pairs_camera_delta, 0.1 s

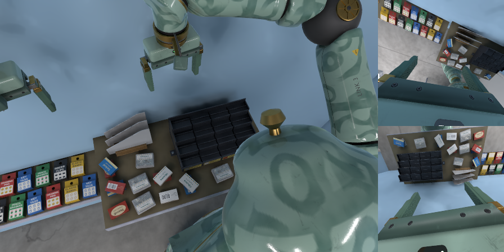R -38 -121 588, -3 49 87, -89 38 -24, 110. L -353 -21 501, -3 48 88, 89 -38 24, 110. Base. Camera 869, 3 -48 -87

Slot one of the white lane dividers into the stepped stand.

R: position x=-1 y=+2 z=+3 rotation rx=-0.1 ry=+0.7 rz=+1.3 | L: position x=+3 y=+3 z=+2 | base forward=+0 left=+0 turn_left=+0.0
